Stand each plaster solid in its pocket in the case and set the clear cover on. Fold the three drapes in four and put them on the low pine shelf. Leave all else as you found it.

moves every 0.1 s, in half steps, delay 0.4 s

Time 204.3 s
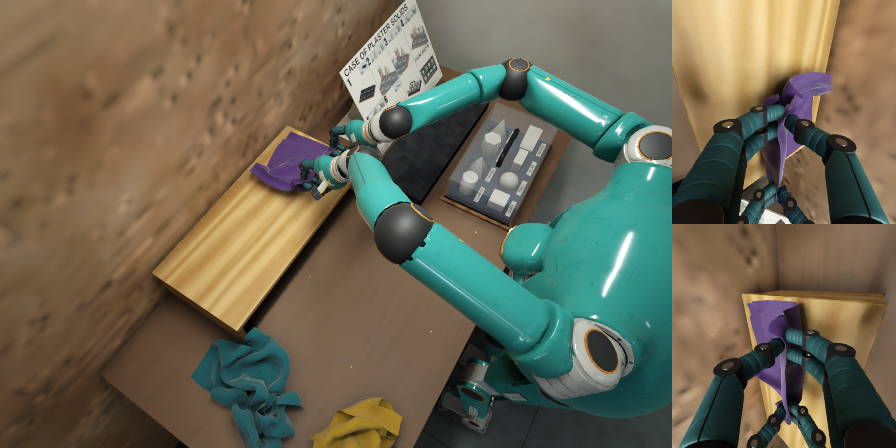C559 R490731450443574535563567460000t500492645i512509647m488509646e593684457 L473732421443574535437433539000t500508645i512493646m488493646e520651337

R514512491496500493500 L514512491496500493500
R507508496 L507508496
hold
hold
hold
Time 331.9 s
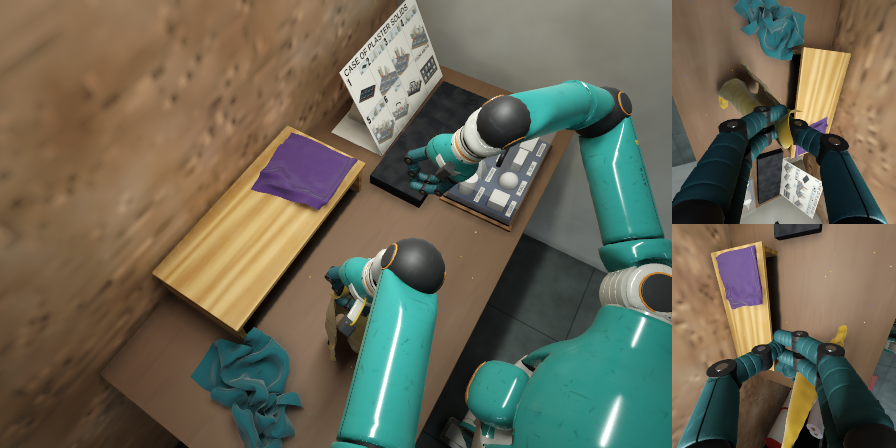C559 R532672379463590523576543452000t500492641i512498644m488499644e611652399 L496673322463590523424456547000t500501644i512496647m488496648e504618234

Rt500515493i500489494m500489494
Rt500521490i500484491m500484491
Rt500515493i500488494m500488494
Rt500507497i500494497m500495497
Rt500500501i500499500m500499500
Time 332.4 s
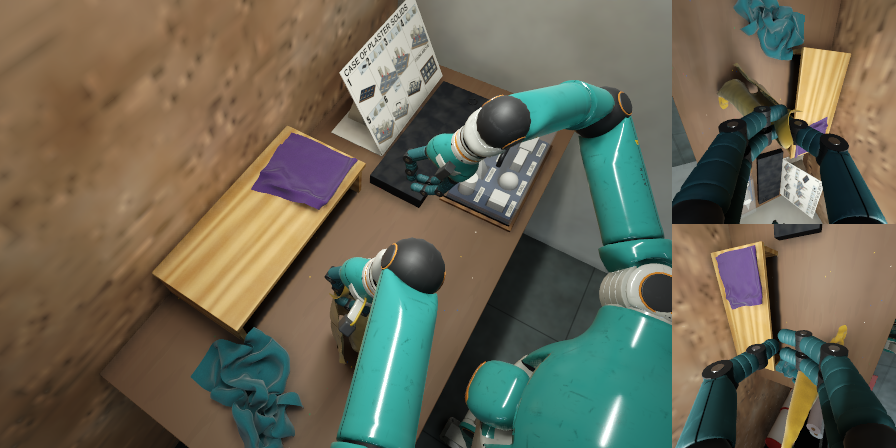C559 R532672379463590523576543452000t500488643i512501645m488501645e611652399 L496673322463590523424456547000t500501644i512496647m488496648e504618234

Rt500494503i500504502m500504502
Rt500493502i500505502m500504502
Rt500495501
Rt500501500i500499500m500499500
Rt500512495i500491496m500492496
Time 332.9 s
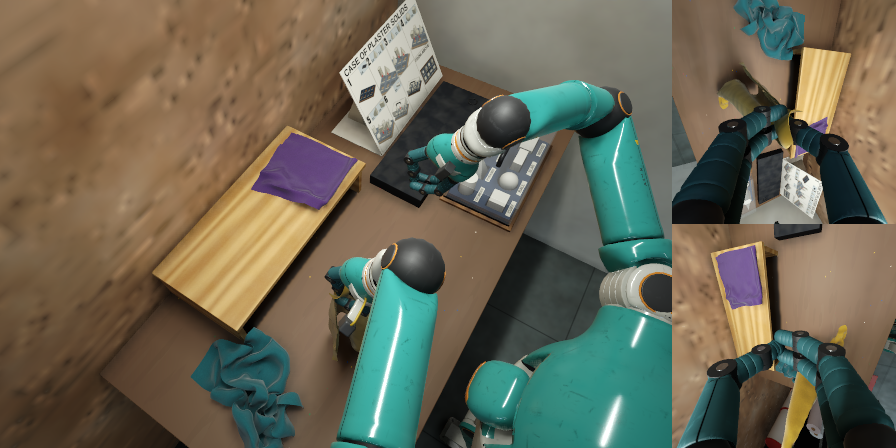C559 R532672379463590523576543452000t500492642i512499644m488499644e611652399 L496673322463590523424456547000t500501644i512496647m488496648e504618234

Rt500520490i500484491m500485491
Rt500518490m500486491
Rt500511495i500491495m500491495
Rt500503499i500497499m500497499
Rt500497501i500502501m500502501
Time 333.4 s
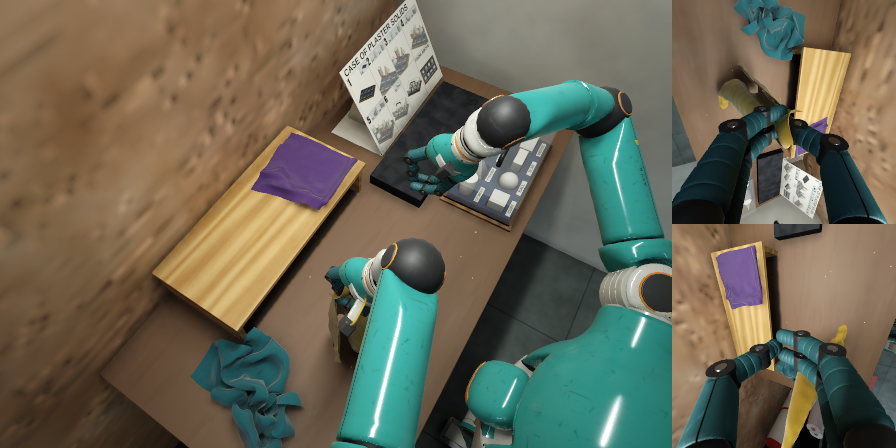C559 R532672379463590523576543452000t500491642i512499644m488499644e611652399 L496673322463590523424456547000t500501644i512496647m488496648e504618234

Rt500493502i500505502m500505502
Rt500494502
hold
Rt500506498i500495498m500495498
Rt500516493i500488494m500488494
Rt500521489i500484491m500484491
Rt500515492i500488493m500488493
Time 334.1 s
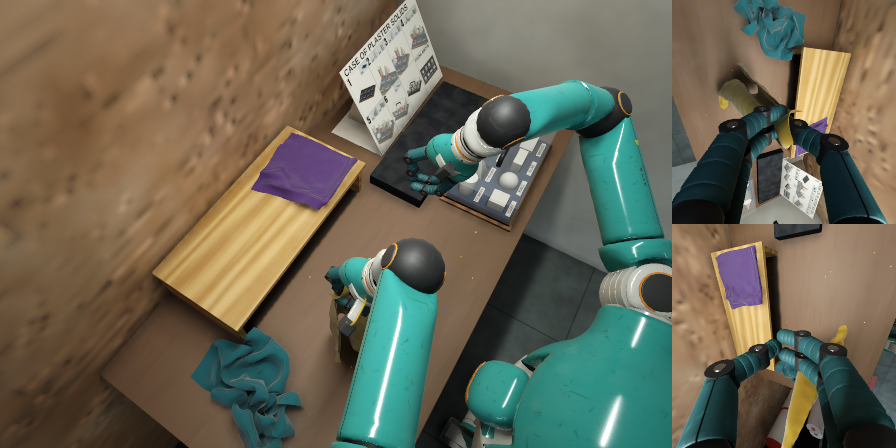C559 R532672379463590523576543452000t500488643i512501645m488502645e611652399 L496673322463590523424456547000t500501644i512496647m488496648e504618234

Rt500509496i500493496m500493496 L500498500498502501500
R500504500498500501500t500500499i500502500m500502500 L501488502496506498500
R501508502495500503500t500481503i500525504m500525504 L503474505496510493500
R502514503490498504500t500467504i500539504m500539504 L503458508494516487500
R503518505489496505500t500464503i500541502m500541502 L504442510492520484500
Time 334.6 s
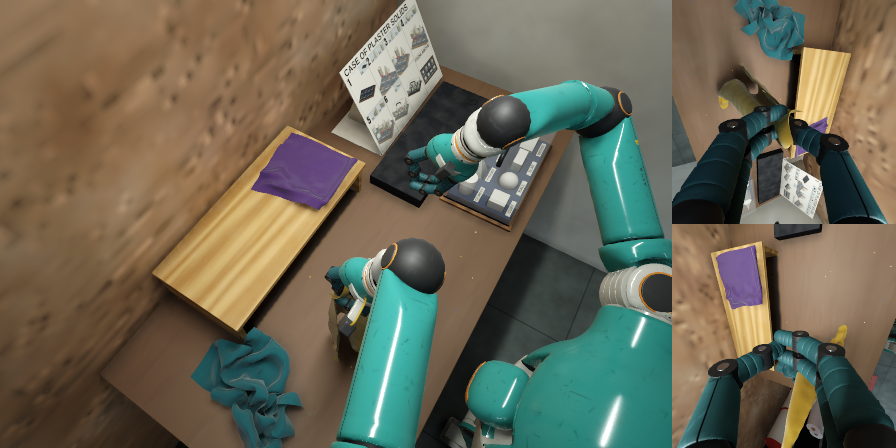C559 R532672379463590523576543452000t500494641i512498644m488498643e611652399 L496673322463590523424456547000t500501644i512496647m488496648e504618234

R505520504487496506500t500476501m500528500 L504436510490524485500
R505520504487498506500t500489500m500514499 L506436510490524485500
R505520504486498504500 L505446508491526487500
R502516503486496504500 L503462508494528490500
R501514502489496505500t500501500m500500499 L502478506493528497500
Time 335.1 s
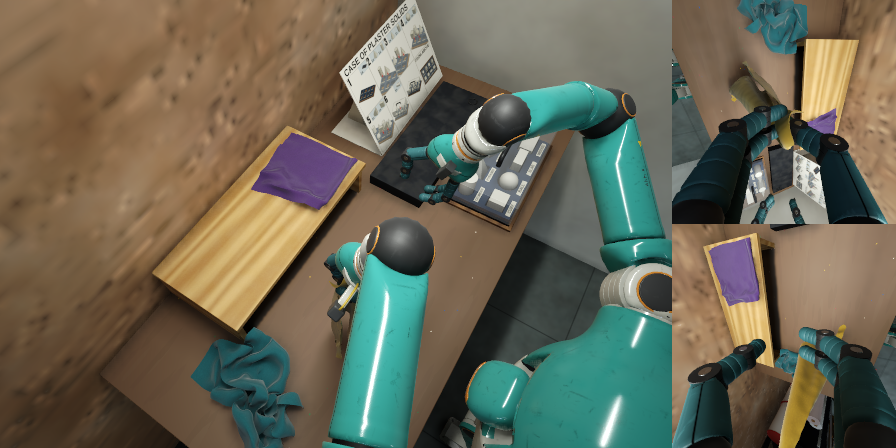C559 R532675379461590517576542451049t500465645i512531648m488531648e614654401 L497664324473594523426465558000t500501644i512496647m488496648e504619236

R501514502490498504500 L502490503495528503500
R501512502489498502500 L501498502498530504500
R501512502489498502500 L500500500498532504500
R501514502490498504500 L498500501498530504500
R500514500490498504500 L501498502498530504500
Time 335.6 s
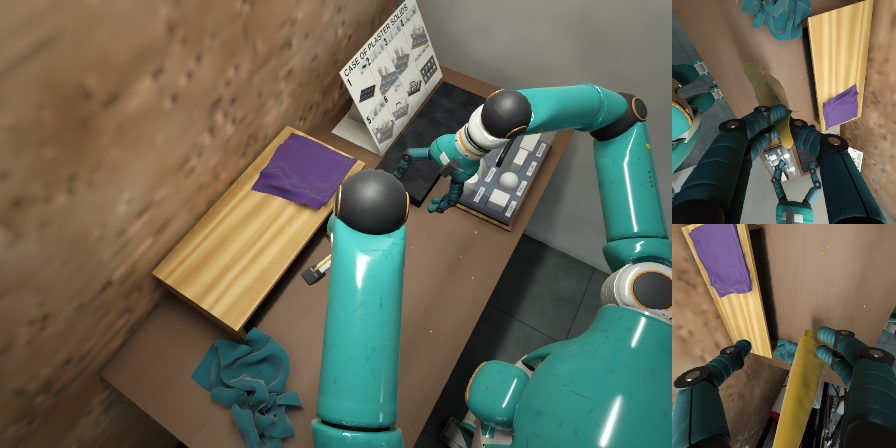C559 R533679380456590506575540448073t500454645i512544647m488545647e622658402 L498652326488597520438477575000t500501644i512496647m488496648e505620243

R501512502490496504500 L504498502497530507500
R501512502489496505500 L501500502497530507500
R501514502488498503500 L499500503498530504500
R500514500489498502500 L499500503498532504500
R500514500490498504500e516502499 L501500502498532504500
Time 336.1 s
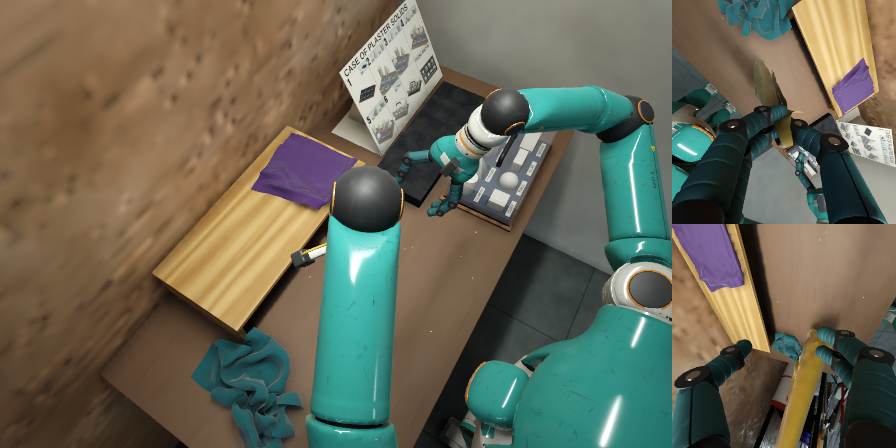C559 R533684380453588496575537445072t500455645i512544647m488544646e626661402 L499651326491597520466478591000t500501644i512496647m488496648e504621244

R502514499490498504500e518500498 L501498502498530504500e501498502
R503512501490498504500 L501498502496530505500
R501508502490498504500 L503492501499530506500
R500514500489498502500 L501502502498530504500
R499514498489496502500 L498502501496530505500
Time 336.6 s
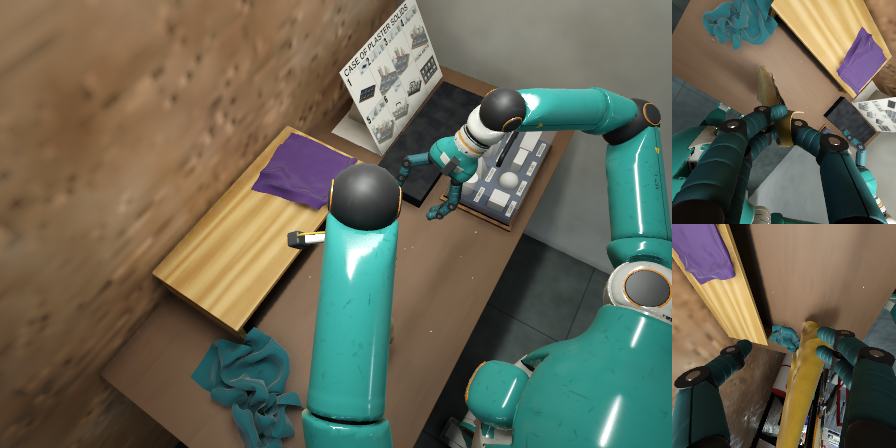C559 R533687380450586486575534444072t500455645i512544647m488544646e631662402 L499651327493598521496479598000t500501644i512496647m488496648e502623246

R500514500490496504500 L499500503496530505500
R501514502490498504500 L502498503498530504500
R500514500489498505500 L504500502498532504500
R499514498488498503500 L501500502499532506500
R499514498489498502500 L501500502499530506500t500479487
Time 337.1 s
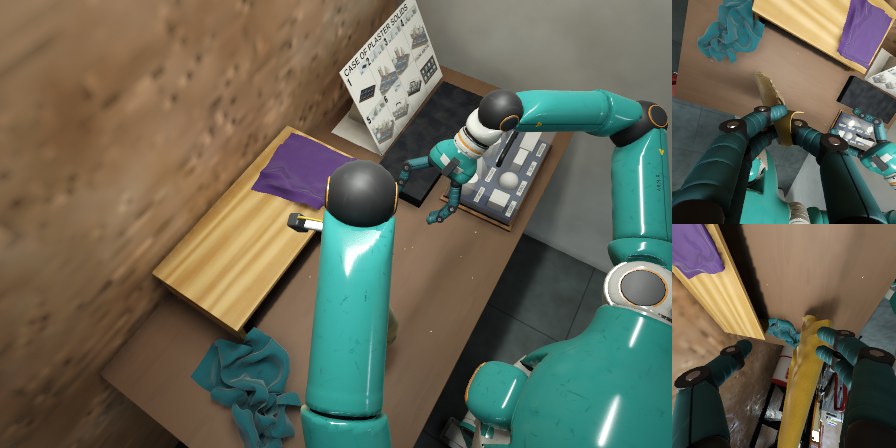C559 R533690380449583477576531442072t500455645i512544647m488544646e634664402 L499651327494598520522482596000t500501644i512496647m488496648e502624247

R499514498490498504500 L501500502499530506500
R500516500489498505500 L501500502500530507500
R500516500489498505500 L500500500500530507500
R499514498490496504500 L500500500499530506500
R498514497489496502500 L501500502497530507500
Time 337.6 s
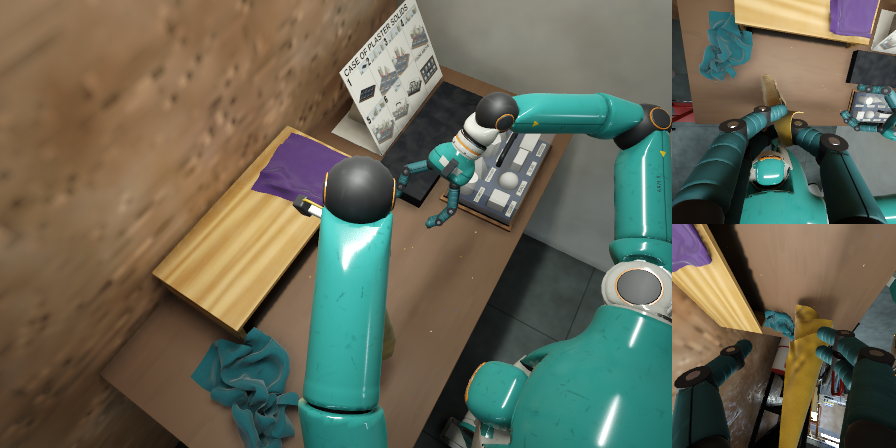C559 R533694380446578467576528441072t500455645i512544647m488544646e637666402 L500651328496598519552486584000t500501644i512495647m488496648e502625249

R498516497488498503500 L501500502497530507500
R499516498489498505500 L501500502499530506500
R501514497490498504500 L501500502499530506500
R498514497490498504500 L501500502499530506500
R498514497489498505500 L501500502500530507500
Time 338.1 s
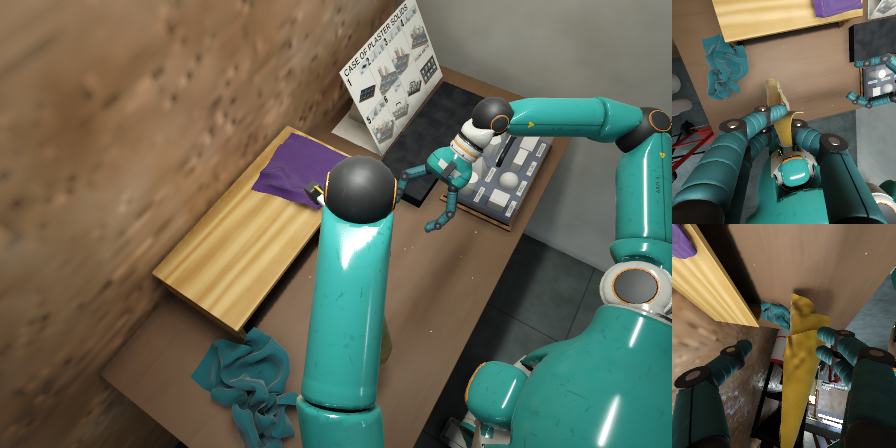C559 R532698379445572458577524441072t500455645i512544647m488544646e638668402 L500651328495598519575491566000t500501644i512495647m488496648e501626250

R498514497488498503500 L501500502500532507500
R498514497488496503500 L501500502499530506500
R498516497490496504500 L501500502497530507500
R498514497490498504500 L501500502497530507500
R500512496489498505500 L501500502499530506500
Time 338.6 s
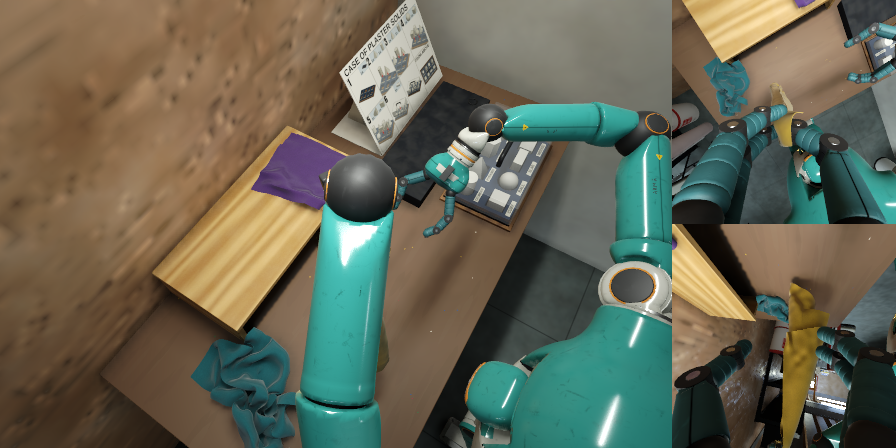C559 R532702378443565450577521440072t500455645i512544647m488544646e640671403 L500651329495598519591496542000t500500643i512495647m488496648e500628251

R500512496489498505500 L500500500499530506500
R497514495489498502500 L500500500499530506500e502498499
R497512495489498502500 L501500502499530506500
R497512495490496504500 L501498502500530507500
R497514495490496504500 L501502502500530507500e500498500
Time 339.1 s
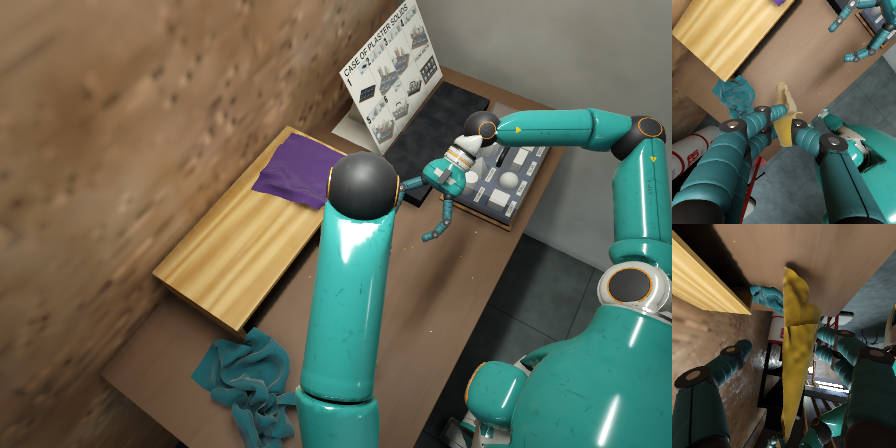C559 R531706377442557442578518440072t500455645i512544647m488544646e639675403 L500651329495598519599502513000t500500643i512495647m488496648e500629252

R497510495490498504500 L501500502499532506500e506490494
R497510495489498502500 L500498500499530506500
R498512494489498502500e494510502 L500498500499530506500
R497510495490498504500 L501498502500530507500
R497510495490498504500 L501502502499530506500
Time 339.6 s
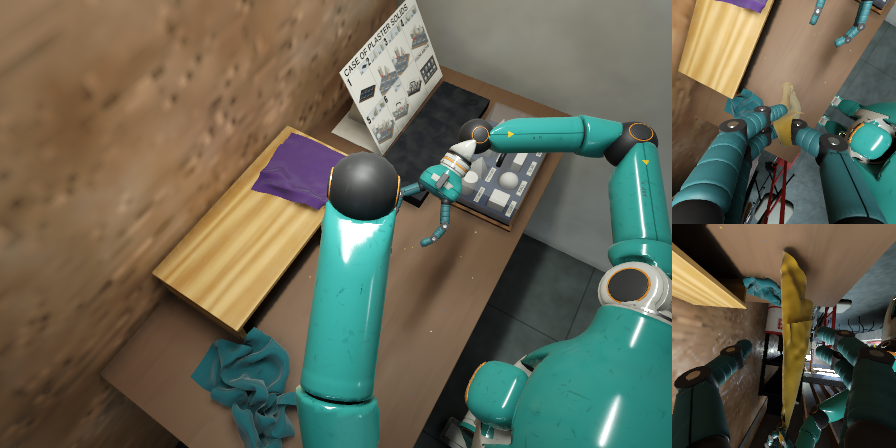C559 R531710375442549435579515441072t500455645i512544647m488544646e638679404 L501651330495598520598508484000t500500643i512495647m488496648e500629252

R496514493489498502500 L501502502497530507500
R496512493489498502500 L501500502497530507500
R496510493490496504500 L501498502499532506500
R497510495490496504500 L500500500499530506500
R496512493490498504500 L500500500500530507500e502494496
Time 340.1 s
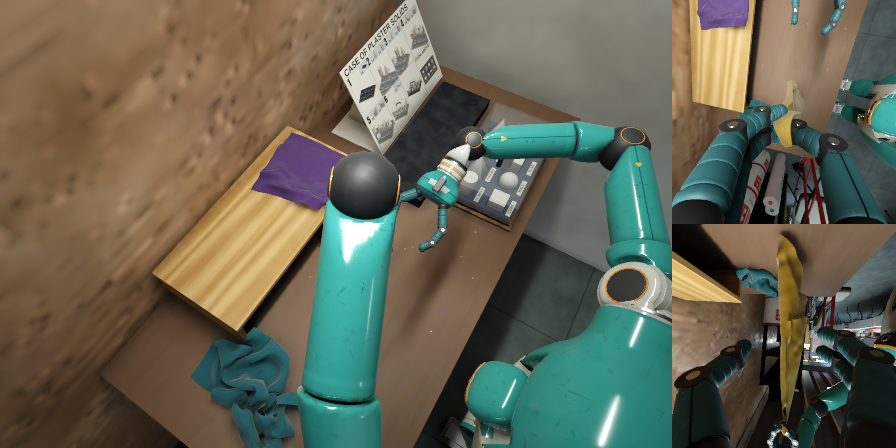C559 R530712374442542430580512441072t500455645i512544647m488544646e637683404 L501650330495598520590513459000t500500643i512495647m488496648e500628252

R496510493490498504500 L501500502499530506500
R497510495492498503500 L501498502499526506500e506492498
R498506497494498502500 L501500502500518504500
R501504497496500500500 L500500500501510502500
hold
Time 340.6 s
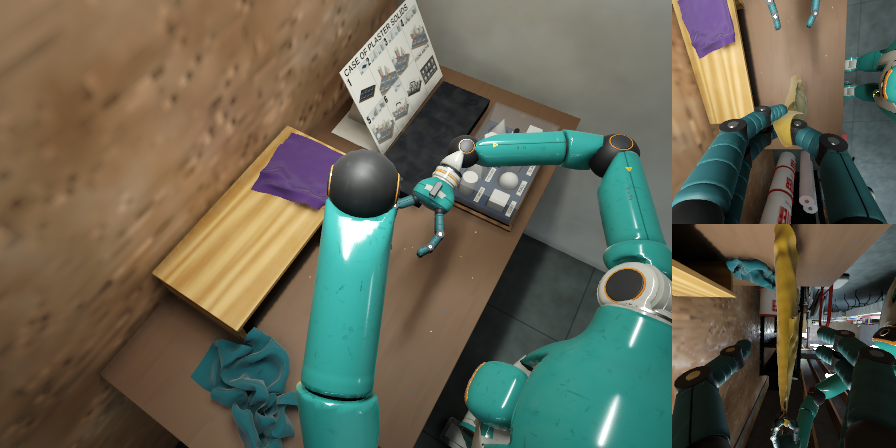C559 R529715371443532424581508442072t500455645i512544647m488544646e635689404 L501651330496598519572517432000t500500643i512496647m488495648e500629253

R500500500
hold
hold
hold
hold
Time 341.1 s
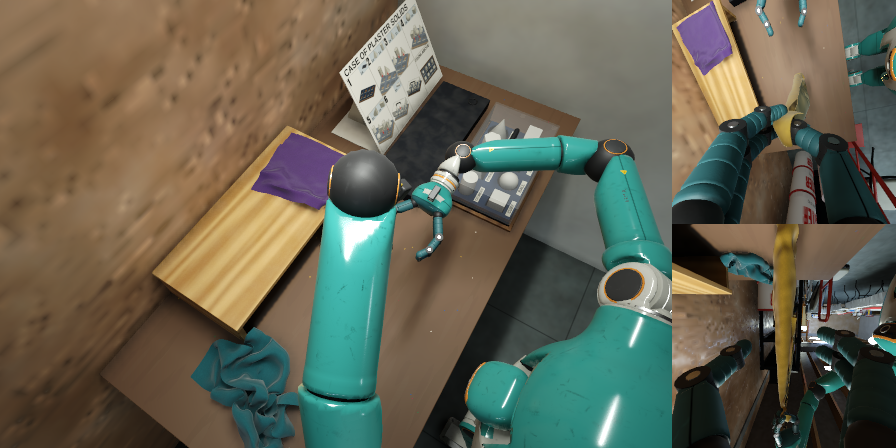C559 R528717370443527422581506442072t500455645i512544647m488544646e635692404 L501651330496598520561518423000t500500643i512496647m488495648e500628252

hold
hold
hold
hold
hold
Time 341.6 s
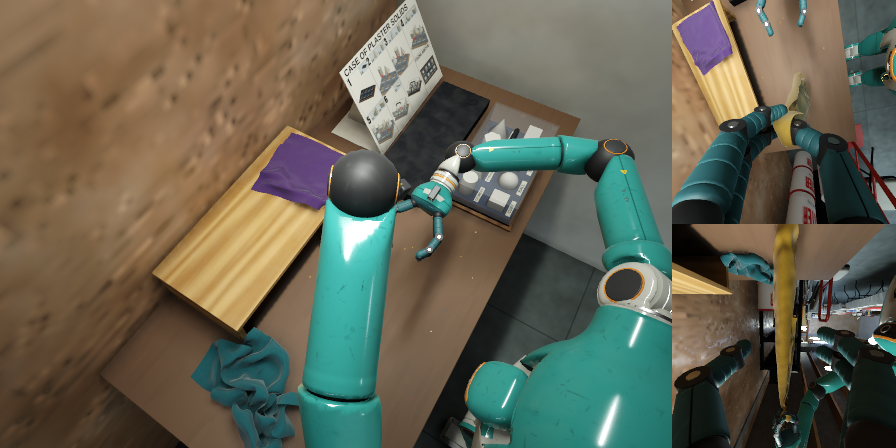C559 R528717370443527423581506442072t500455645i512544647m488544646e635692404 L501651330496598520561518423000t500500643i512496647m488495648e500628252

hold
hold
hold
hold
R500504500 L493502507499500503500
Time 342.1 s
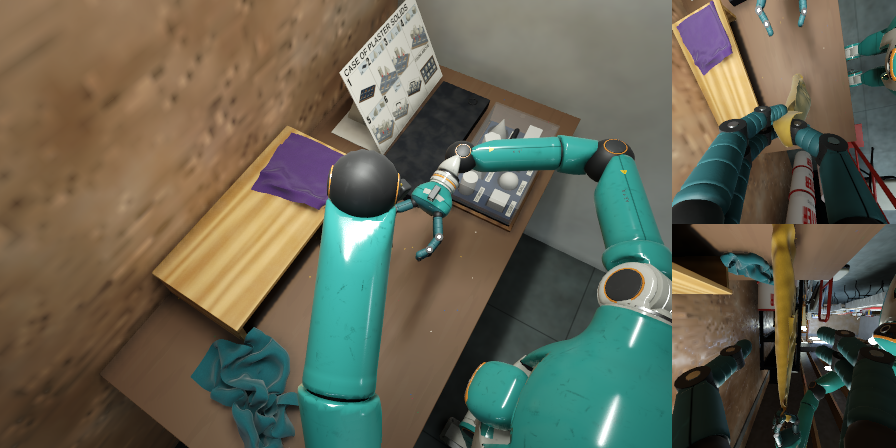C559 R528717370443527423581506442072t500455645i512544647m488544646e635692404 L501651330496598520561518423000t500500643i512496647m488495648e500628252

R503508501 L483504514500500504500
R506512501 L475504523503500505500
R506512501 L468506528504500507500
R506514501500498500500 L464508530505500508500
R507516500 L466512532505500508500
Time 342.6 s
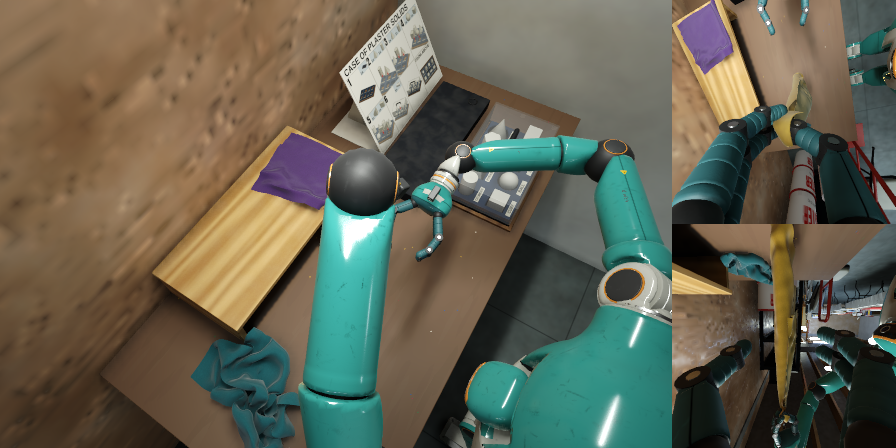C559 R528717370443527422581506442072t500455645i512544647m488544646e634692404 L500651331495598520561519423000t500500643i512496647m488495648e501628253

R512524500502500499500 L476522522
R515532502503500498500 L490534514
R517534501503500498500 L504540502
R516530499503500498500 L517542494
R513522499504500500500 L527536490499500498500
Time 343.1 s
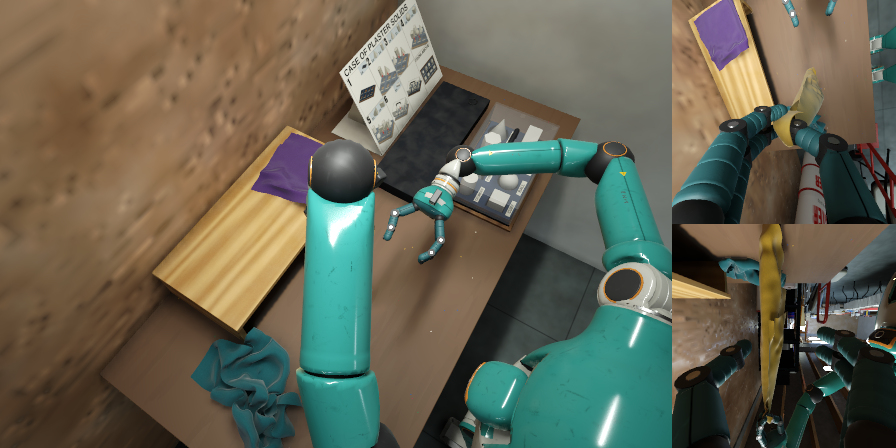C559 R530721371444527422582506443072t500455645i512544647m488544646e635694404 L491654339489597523560525424000t500500643i512496647m488496648e502630258

R512520500 L532534487
R511518502502500499500 L534532486498500497500
R510516501 L534532486
R512516500502500499500 L534532486498500497500e492502484
R512516500503500498500 L535530485
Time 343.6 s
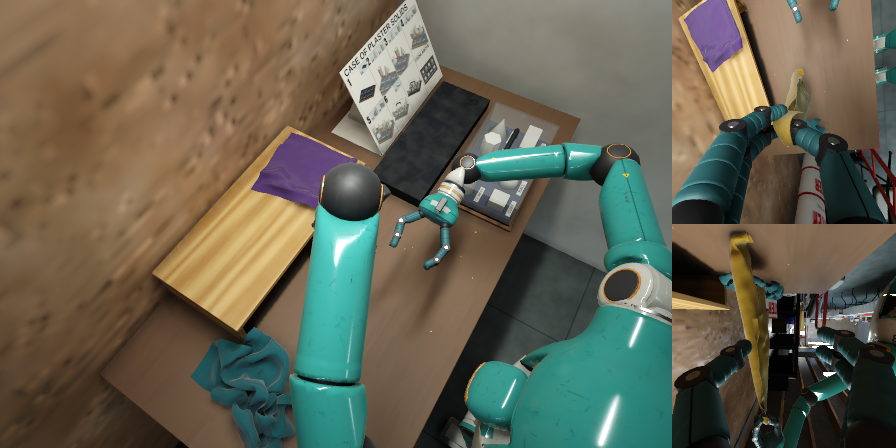C559 R534729371444531423582507443072t500455645i512544647m488544646e638695403 L495664338489597523560525424000t500500643i512496647m488496648e497634255

R512516500 L536530486
R510516501 L534530486498500497500
R508512502 L526524488
R506508501502500499500 L519518493
L510510496499502498500
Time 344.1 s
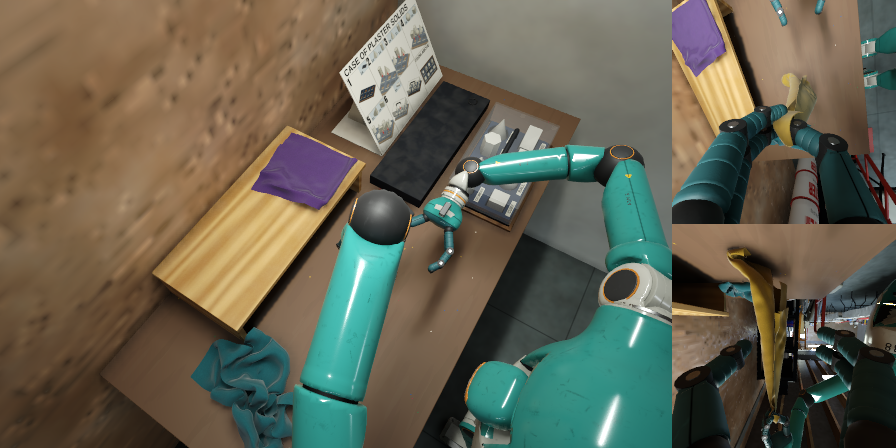C559 R538734371444533424582507443072t500455645i512544647m488544646e641695403 L504673334491597522560523424000t500500643i512496647m488496648e494635251

R502502499 L503502498
hold
R500500500
hold
hold
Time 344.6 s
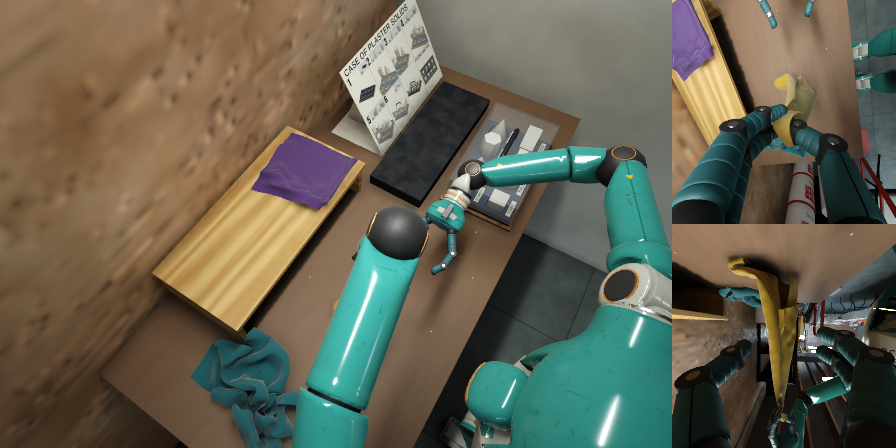C559 R539737371445534424582507443072t500455645i512544647m488544646e642696402 L510678332493598521560521423000t500500643i512496647m488496648e493637249

hold
hold
hold
hold
hold
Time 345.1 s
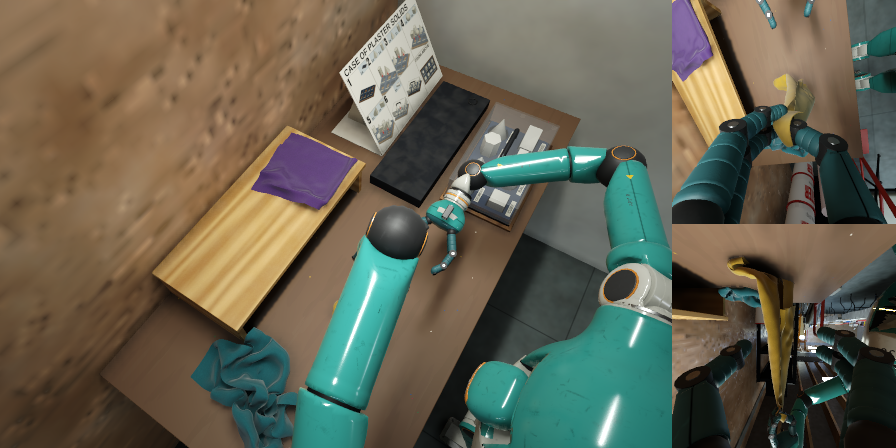C559 R539737371445534424582507443072t500455645i512544647m488544646e642696402 L510678332493598521560521423000t500500643i512496647m488496648e493637249

hold
hold
hold
hold
hold
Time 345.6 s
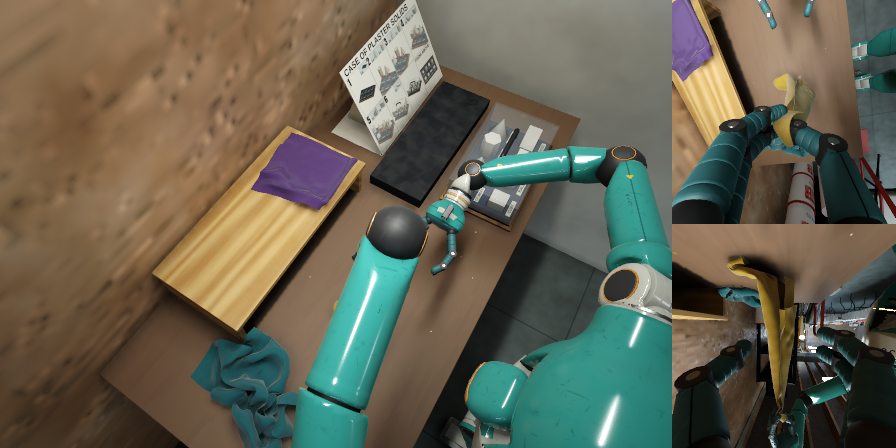C559 R539737371445534424582507443072t500455645i512544647m488544646e642696402 L510678332493598521560521423000t500500643i512496647m488496648e493637249

hold
hold
hold
hold
hold
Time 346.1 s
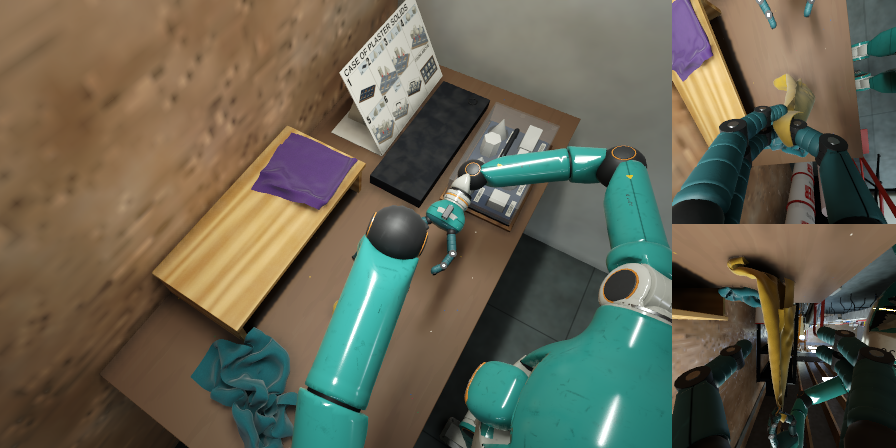C559 R539737371445534424582507443072t500455645i512544647m488544646e642696402 L510678332493598521560521423000t500500643i512496647m488496648e493637249

hold
hold
hold
hold
hold
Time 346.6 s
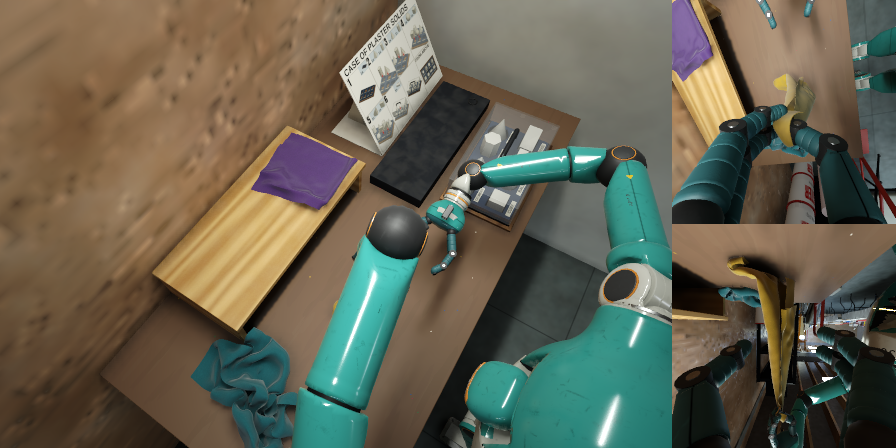C559 R539737371445534424582507443072t500455645i512544647m488544646e642696402 L510678332493598521560521423000t500500643i512496647m488496648e493637249

hold
hold
hold
hold
hold
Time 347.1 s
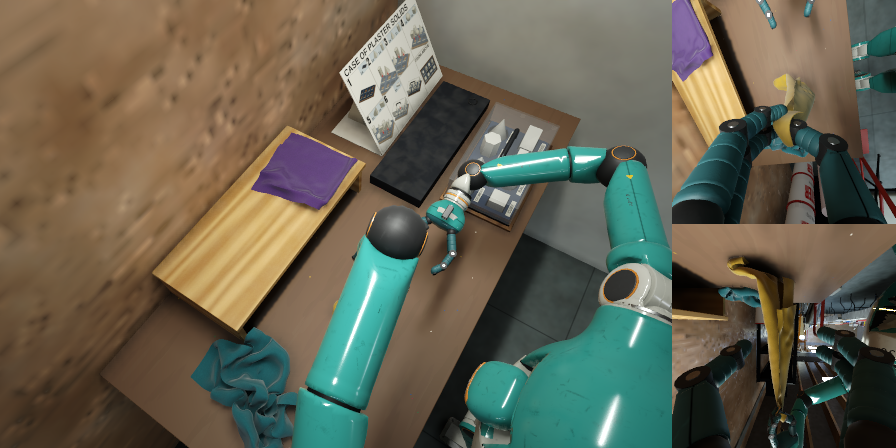C559 R539737371445534424582507443072t500455645i512544647m488544646e642696402 L510678332493598521560521423000t500500643i512496647m488496648e493637249

hold
hold
R497502495t500504500i500496500m500495501
R491506489t500512500i500488500m500488501
R485510481497500499500t500512500m500488500
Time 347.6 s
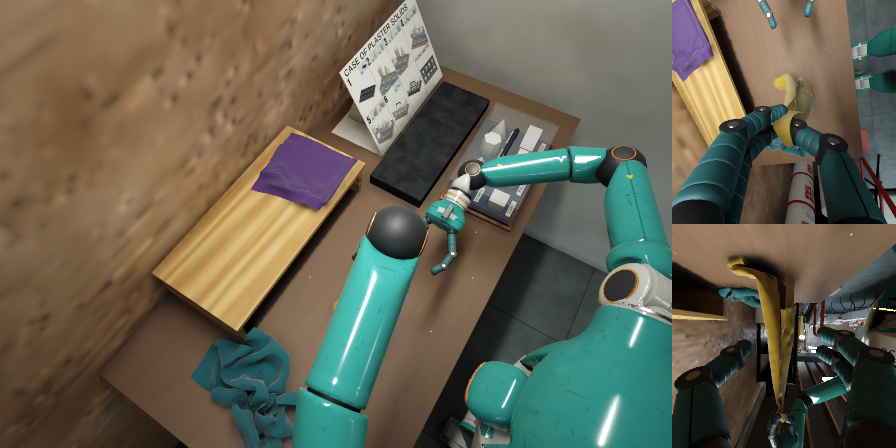C559 R539737371445534424582507443072t500455645i512544647m488544646e642696402 L510678332493598521560521423000t500500643i512496647m488496648e493637249

R482510476t500503500i500498500m500499500
R481512474t500507499i500494499m500494499
R481512474498500501500t500503500i500496500m500496500
R481512474t500507499i500494499m500494499
R482512476t500516496i500488497m500488497
R481512474499498498500t500499500i500499500m500499500
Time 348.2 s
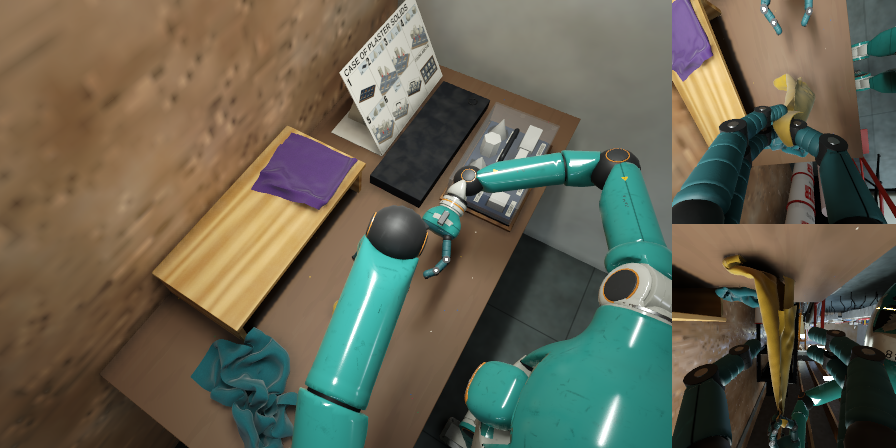C559 R536739367445533423582506443051t500466646i512535647m488534647e639698402 L510678332493598521560521423000t500500643i512496647m488496648e493637249

R479512475497498499500t500495501m500502501
R482514476
R482512476
R481510474498500501500
R483512473
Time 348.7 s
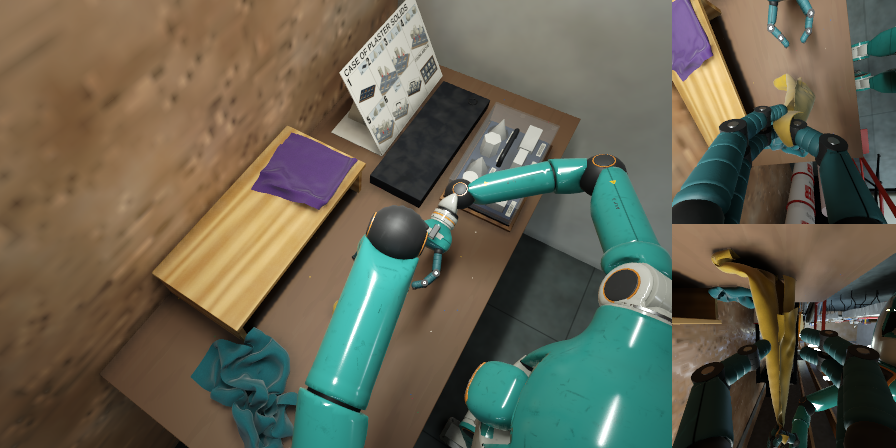C559 R531742360445532423583505444031t500477643i512525645m488525645e635703402 L510678332493598521560521423000t500500643i512496647m488496648e493637249

R483512473499500498500
R483506470
R488504470
R489504469
R489502469
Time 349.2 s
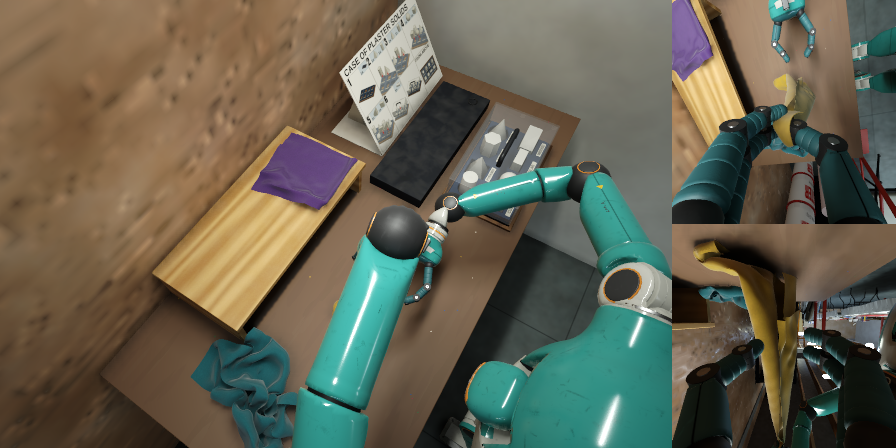C559 R526746353446531422583504444043t500469645i512530646m488529646e629708402 L510678332493598521560521423000t500500643i512496647m488496648e493637249

R491500468
R490500466498500501500
R491500468
R493500474
R494500483
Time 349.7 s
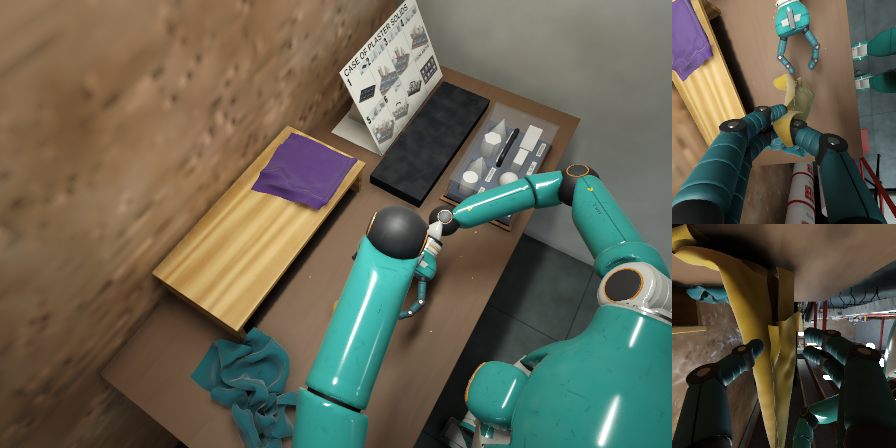C559 R522747344446531422583504444043t500469645i512530646m488529646e625710401 L510678332493598521560521423000t500500643i512496647m488496648e493637249

R497500492
R501500497
hold
hold
hold
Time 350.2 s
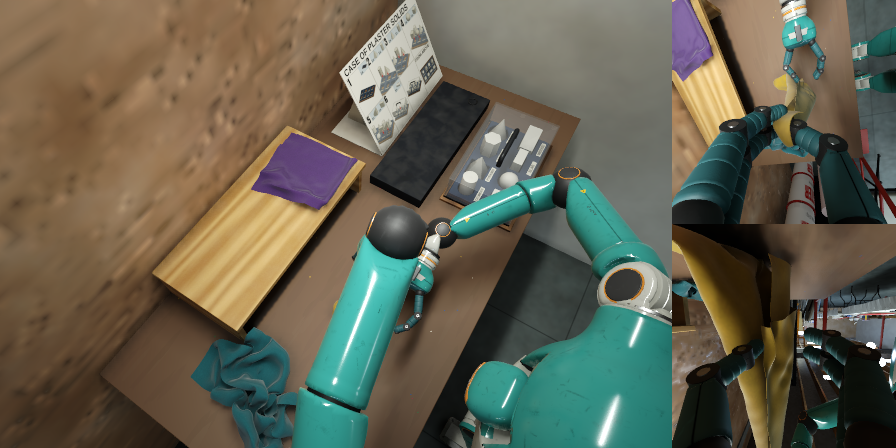C559 R520747337446530422583504444043t500469645i512530646m488529646e621712401 L510678332493598521560521423000t500500643i512496647m488496648e493637249

hold
hold
hold
hold
hold
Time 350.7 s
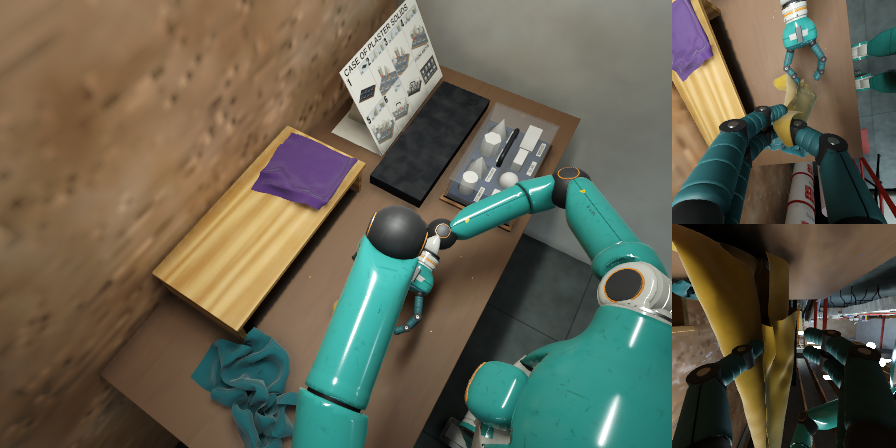C559 R520747336446530422583504444043t500469645i512530646m488529646e621712401 L510678332493598521560521423000t500500643i512496647m488496648e493637249

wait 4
R499500498
R495500496
R493500493502500499500
R492500491
R494500490
R495500489
R496500490
R497500492
hold
